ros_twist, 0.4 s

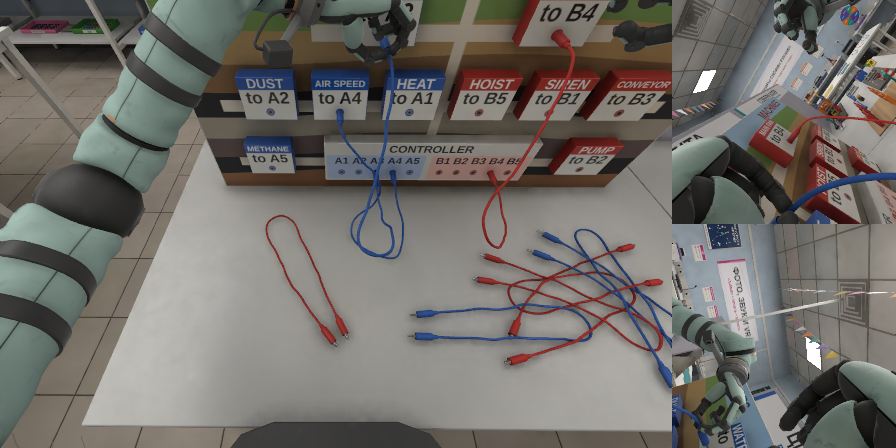R 483 -243 404, 61 56 -56, -4 72 69, 7, tips 14 25 91, 15 53 92, 5 36 62. L 585 -73 329, 24 -47 -85, -10 86 -51, 0, tips 14 -33 90, 16 -46 92, 5 -38 53. Base. Head 0 41. Camera 186 -2 503, 59 0 -81, 0 -100 0

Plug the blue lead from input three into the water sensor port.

right_twist: {linear: {x: 0.000, y: 0.000, z: 0.000}, angular: {x: 0.00, y: 0.00, z: 0.00}}
right_gripper: {position: 0.007}
right_thumb: {thumb_x: 0.000, thumb_y: 0.000, thumb_z: 0.000}
right_index: {index_x: 0.000, index_y: 0.000, index_z: 0.000}
right_middle: {middle_x: 0.000, middle_y: 0.000, middle_z: 0.000}
left_twist: {linear: {x: 0.002, y: 0.000, z: 0.003}, angular: {x: -0.02, y: 0.09, z: -0.05}}
left_gripper: {position: 0.000}
left_thumb: {thumb_x: 0.000, thumb_y: 0.000, thumb_z: 0.000}
left_index: {index_x: 0.000, index_y: -0.002, index_z: 0.000}
left_middle: {middle_x: 0.000, middle_y: 0.000, middle_z: 0.000}
cmd_vel: {linear: {x: 0.000, y: 0.000}, angular: {z: 0.000}}
head: {pan: 0.00, tilt: 0.00}
